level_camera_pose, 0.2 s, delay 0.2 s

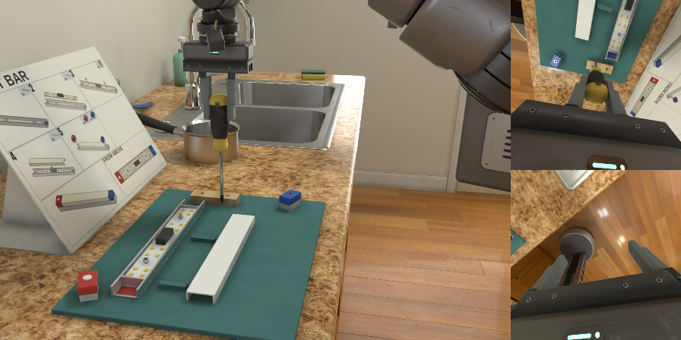R 333 115 1261, 0 100 0, 56 0 83, 110. L -62 238 915, 0 100 -1, -98 0 21, 31. Camera 427, 0 35 94, 100 0 0
R583529565500600500556500583110 L484560479500600499402500521031

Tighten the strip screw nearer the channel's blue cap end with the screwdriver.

L476552469501600499406500467000
